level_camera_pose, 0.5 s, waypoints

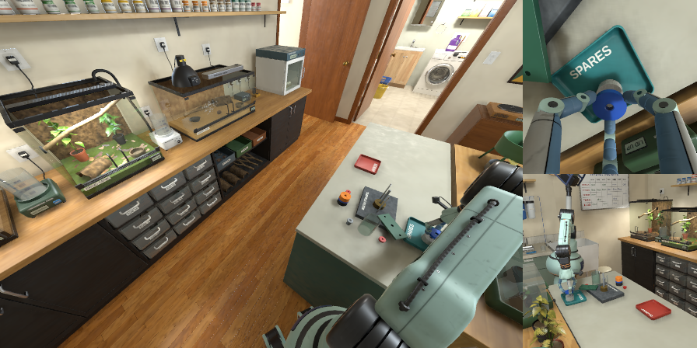R 729 677 354, -1 100 0, 97 1 -24, 44, tips 0 -31 146, 26 15 146, -26 15 146. Base. Camera 739, 0 69 72, 100 0 0
R682669338499600500597501476044t500500500i500500500m500500500 B500500500

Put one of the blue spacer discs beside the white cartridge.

R682674339499600500593501462030t500509497i486492495m513492495
